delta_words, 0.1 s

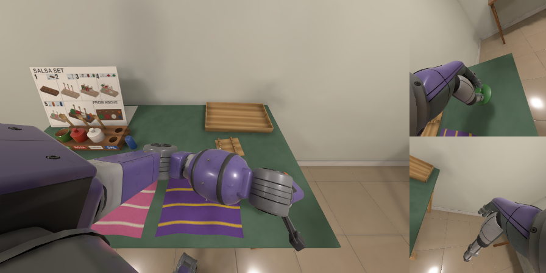R 572 223 58, 0 100 0, 47 0 88, 96, tips 15 -12 123, 21 106 124, 4 106 125, -13 107 122. L 223 449 126, 1 100 0, -91 1 -42, 7, tips 15 -36 124, 23 -59 125, 6 -57 125, -10 -42 57. Base. Head 28 48. Camera 535, 0 74 67, 100 0 0

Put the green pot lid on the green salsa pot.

R right 0 L left 14 up 43 away 13 ccw 2 close 7t501489496i499505498m500505498r500499499 B500500500
